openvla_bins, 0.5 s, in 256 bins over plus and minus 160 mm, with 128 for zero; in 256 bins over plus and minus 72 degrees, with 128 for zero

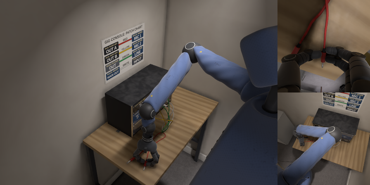R 42 415 1312, -3 88 48, 97 14 -18, 9, tips 0 -17 159, 15 14 159, -15 15 160. Base. Camera 1861, 1 -82 -58

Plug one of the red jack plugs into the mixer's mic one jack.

128 128 128 128 128 128 0 128 137 122 128 121 124 128 120 123 128 128 128
